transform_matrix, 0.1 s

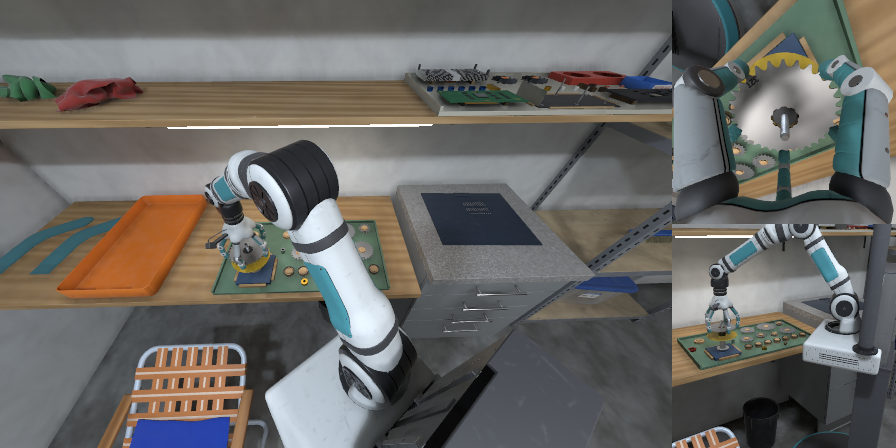R 597 95 150, 0 0 -100, 83 -56 0, 125, tips 0 -71 147, 67 -22 147, 42 57 147, -41 57 147, -65 -21 147. Base. Camera 8 139 781, 57 -42 -71, -59 -81 0
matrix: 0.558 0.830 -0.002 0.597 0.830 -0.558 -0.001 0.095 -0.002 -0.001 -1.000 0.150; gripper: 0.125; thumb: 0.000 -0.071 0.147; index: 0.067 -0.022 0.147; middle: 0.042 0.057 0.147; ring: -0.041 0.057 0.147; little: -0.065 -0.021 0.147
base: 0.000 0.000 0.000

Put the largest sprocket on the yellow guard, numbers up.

matrix: 0.558 0.830 -0.001 0.597 0.830 -0.558 -0.001 0.096 -0.002 -0.001 -1.000 0.148; gripper: 0.111; thumb: 0.000 -0.066 0.147; index: 0.059 -0.020 0.147; middle: 0.035 0.050 0.148; ring: -0.034 0.051 0.148; little: -0.057 -0.019 0.147
